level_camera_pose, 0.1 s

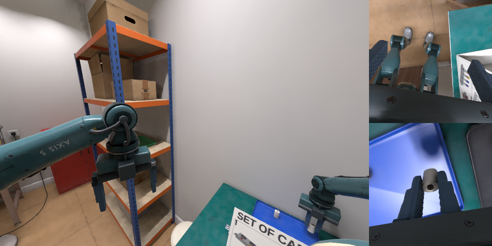R 552 558 409, 0 100 1, 66 0 -75, 20. L -142 260 268, 0 100 0, 88 0 47, 110. Base. Camera 632, 0 24 97, 100 0 0
R638640352500600501566500425020 L464565317500600500588500547110 B500500500

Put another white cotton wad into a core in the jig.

R627635349500600501568501427000
